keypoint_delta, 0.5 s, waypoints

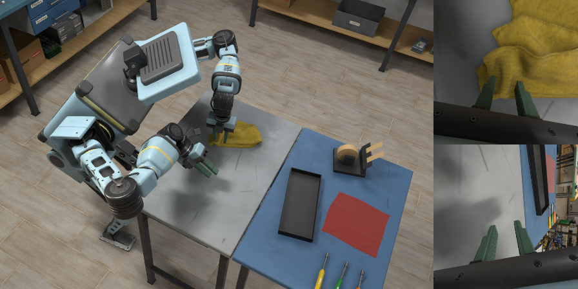R 51 1163 890, 73 64 -25, 60 -77 -21, 30. L 88 1225 1115, 0 100 -1, 96 0 -27, 33. Base. Camera 2061, 5 75 66, 100 -6 0

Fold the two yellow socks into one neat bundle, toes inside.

R501500500 L511503496476500509524500496 B500501500
